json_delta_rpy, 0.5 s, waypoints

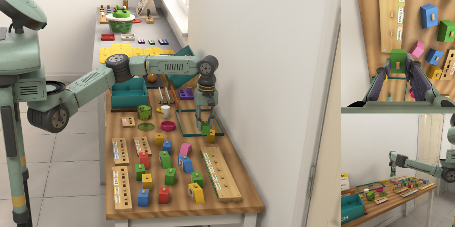R 824 24 125, 0 0 -100, -100 9 0, 31. Base. Camera 218 -1609 926, 25 88 -40, 96 -26 3

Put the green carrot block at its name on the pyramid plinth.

{"arm": {"position": {"x": 18.0, "y": -64.4, "z": -34.4}, "rotation": {"roll": 0.1, "pitch": -0.3, "yaw": -3.1}, "grip": 0.00}, "base": {"forward": 0.1, "left": -0.6, "turn_left": 0.0}}
